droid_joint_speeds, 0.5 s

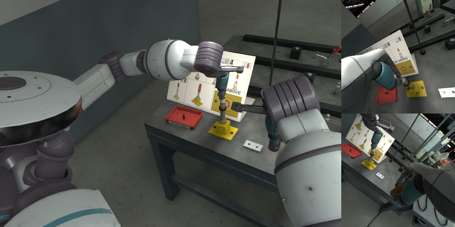R joints 118 65 -59 124 -100 80 -148, 664 -223 300, 0 0 -100, 90 44 0, 19, tips 21 38 153, 30 81 155, 6 75 155. L joints 119 34 -73 107 50 -112 96, 789 111 217, 0 0 -100, -80 -59 0, 0, tips 22 -45 153, 25 -70 155, 9 -54 90. Torso joints 269. Camera 199 -498 849, 38 67 -64, 80 -59 -14

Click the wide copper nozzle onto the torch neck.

[0.00, 0.00, 0.00, 0.00, 0.00, 0.00, 0.00, 0.96, 0.000, 0.000, 0.000, 0.000, 0.000, 0.000, 0.000, 0.000, 0.000, 0.07, 0.19, -0.09, 0.11, 0.10, 0.52, -0.53, 1.00, 0.003, -0.024, -0.012, 0.005, 0.023, -0.014, 0.000, -0.001, -0.013, 0.000]
